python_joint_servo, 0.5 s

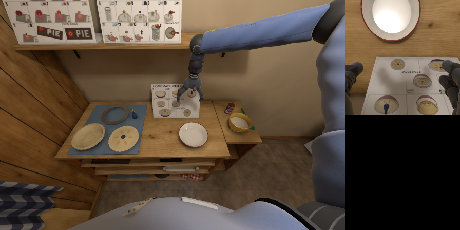R joints 108 30 -115 103 -69 11 73, 774 -126 280, 2 3 -100, 3 100 3, 142, tips 0 -83 177, 15 81 179, -15 81 179. Torso joints 863. Base. Head 0 49. Camera 136 -6 836, 66 0 -75, 0 -100 0
arm.servo_j([1.881, 0.526, -2.008, 1.795, -1.207, 0.187, 1.283])
arm.gripper.move(0.142)
arm.move_thumb(0.000, -0.083, 0.177)
arm.move_index(0.015, 0.081, 0.179)
arm.move_middle(-0.015, 0.081, 0.179)
torso.move(0.863)
base.move(0.000, 0.000, 0.000)
head.move(0.000, 0.848)

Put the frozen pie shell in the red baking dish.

arm.servo_j([1.791, 0.447, -1.936, 1.928, -1.095, -0.012, 1.626])
arm.gripper.move(0.109)
arm.move_thumb(0.000, -0.069, 0.177)
arm.move_index(0.015, 0.060, 0.178)
arm.move_middle(-0.015, 0.060, 0.178)
head.move(0.001, 0.847)
